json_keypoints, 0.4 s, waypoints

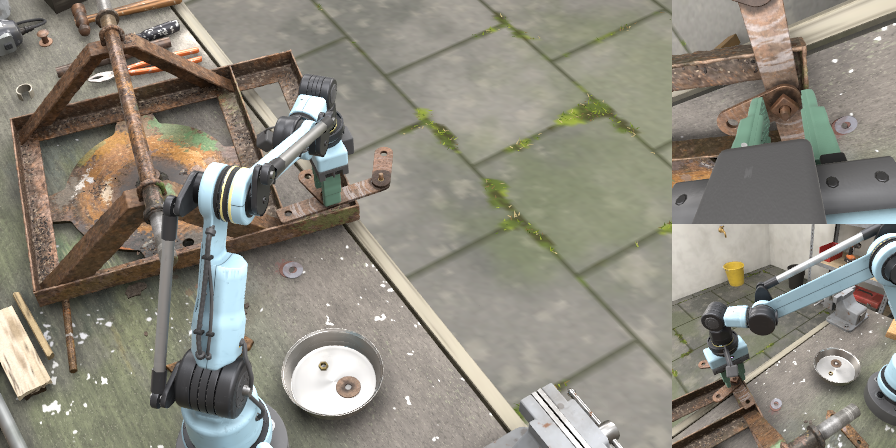R 337 312 83, 0 0 -100, -18 -98 0, 32. Camera -148 -683 1299, 29 58 -76, 86 -50 -6
{"arm": {"points": [336.9, 311.9, 203.0, 341.8, 337.3, 82.9, 332.5, 285.8, 83.0]}}

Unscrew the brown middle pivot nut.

{"arm": {"points": [337.4, 312.1, 203.9, 359.7, 324.9, 83.8, 314.8, 298.3, 84.0]}}
